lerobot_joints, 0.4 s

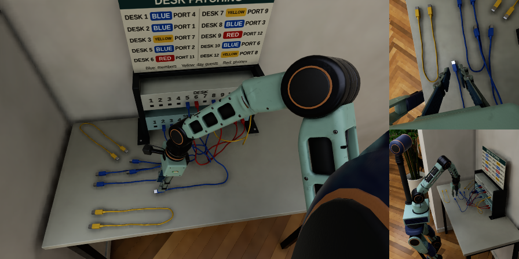R joints -8 41 37 112 -15 26 -54, 377 360 71, -6 31 -95, 98 21 1, 26. Torso joints 402. Base. Camera -2 252 820, 64 -1 -77, 1 -100 2
{"j1.pos": -7.9, "j2.pos": 41.3, "j3.pos": 36.7, "j4.pos": 111.6, "j5.pos": -15.4, "j6.pos": 26.1, "j7.pos": -53.5, "grip.pos": 19, "t1.pos": 402.2, "forward.pos": 0.0, "left.pos": 0.0, "turn_left.pos": 0.0}

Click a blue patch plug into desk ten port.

{"j1.pos": -8.4, "j2.pos": 42.5, "j3.pos": 35.7, "j4.pos": 111.7, "j5.pos": -16.1, "j6.pos": 24.7, "j7.pos": -53.5, "grip.pos": 19, "t1.pos": 402.2, "forward.pos": 0.1, "left.pos": 0.1, "turn_left.pos": 0.0}
